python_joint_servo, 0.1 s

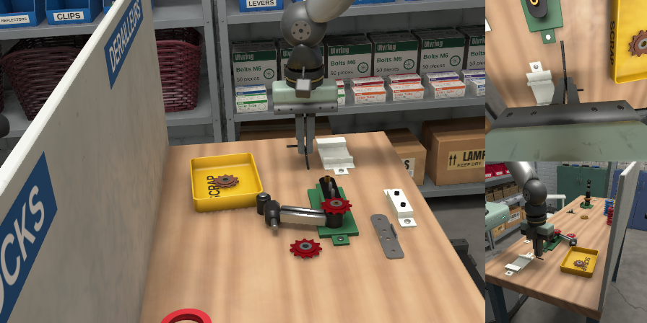R joints 23 37 6 101 -5 42 79, 541 -167 45, 0 0 -100, 100 -5 0, 4. Torso joints 495. Camera 662 826 529, 0 -89 -46, -100 4 -6
arm.servo_j([0.396, 0.641, 0.100, 1.762, -0.092, 0.741, 1.377])
arm.gripper.move(0.004)
torso.move(0.495)

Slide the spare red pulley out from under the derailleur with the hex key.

arm.servo_j([0.472, 0.585, 0.089, 1.866, -0.080, 0.692, 1.307])
arm.gripper.move(0.006)
